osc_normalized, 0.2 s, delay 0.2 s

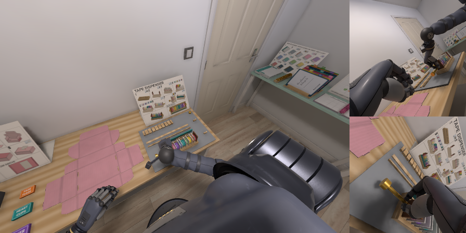R 410 -191 68, -3 -31 -95, 99 -10 0, 0, tips 16 37 124, 16 57 126, 6 45 63, -10 43 56, -22 42 51. L 340 131 132, 38 -69 -62, -30 54 -79, 5, tips 15 -37 125, 21 -57 125, 4 -57 126, -13 -58 122, -28 -59 109. Base. Head -34 49. Camera 114 -45 759, 55 -37 -75, -57 -83 0

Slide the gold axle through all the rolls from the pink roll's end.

[0.000, 0.000, 0.000, 0.000, 0.000, 0.000, 1.00, -0.014, -0.071, 0.025, -0.014, 0.063, 0.031, 0.000, 0.000, 0.000, 0.000, 0.000, 0.000, 0.000, 0.000, 0.000, 0.000, 0.000, 0.000, 0.000, 0.000, 0.000, 0.90, 0.000, 0.000, 0.000, 0.000, 0.000, 0.000, 0.000, 0.000, 0.000, 0.000, 0.000, 0.000, 0.000, 0.000, 0.000, 0.000, 0.000, 0.000, 0.000, 0.000]
